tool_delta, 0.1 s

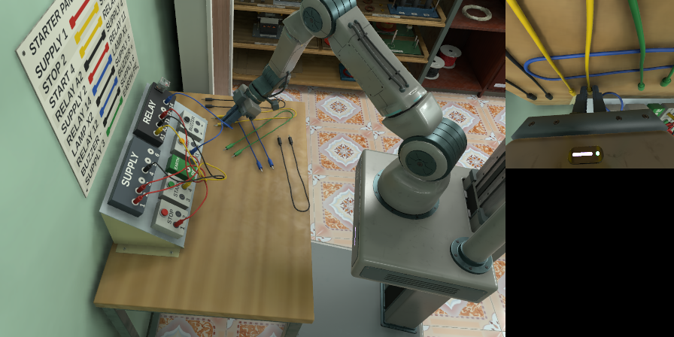R -37 877 921, -67 71 -20, 29 0 -96, 10. Base. Camera 1692, 4 77 64, 100 -6 0

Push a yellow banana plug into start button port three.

R491501489501500499490 B500500500
